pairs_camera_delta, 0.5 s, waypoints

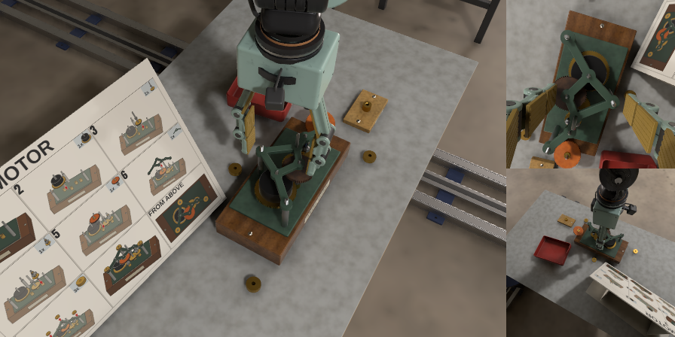R 46 -30 884, 0 58 82, -92 -32 22, 104. Camera 834, 0 -58 -81

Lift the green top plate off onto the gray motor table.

position x=+0 y=+0 z=+0 rotation rx=+0.1 ry=+0.0 rz=+0.0 grip=-24
